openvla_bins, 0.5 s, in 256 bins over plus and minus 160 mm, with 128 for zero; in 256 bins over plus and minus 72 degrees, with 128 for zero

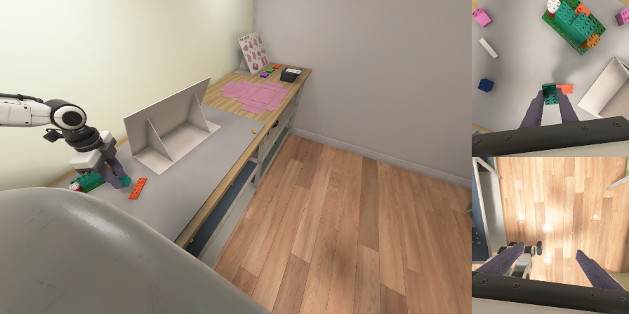R 443 205 161, 0 70 72, 77 46 -44, 128. L -396 82 572, 1 70 72, -11 -71 69, 30. Base. Head 30 46. Camera 564, 0 -70 -72

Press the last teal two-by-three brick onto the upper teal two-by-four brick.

128 128 128 128 128 128 255 35 104 137 128 96 95 0 128 128 128 128 128
